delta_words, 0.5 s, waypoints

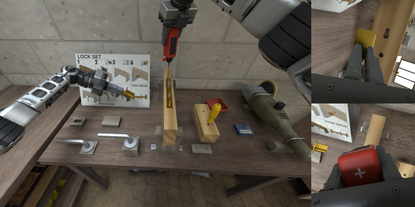R 55 144 505, -16 93 34, 91 0 41, 42. L -172 355 459, 87 48 11, 49 -87 -8, 7. Base. Head 2 44. Camera 1342, 0 69 72, 100 0 0

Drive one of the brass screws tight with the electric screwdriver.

R right 2 up 8 cw 1 close 10 L down 1 near 1 tipaway 0 close 7 B500500500
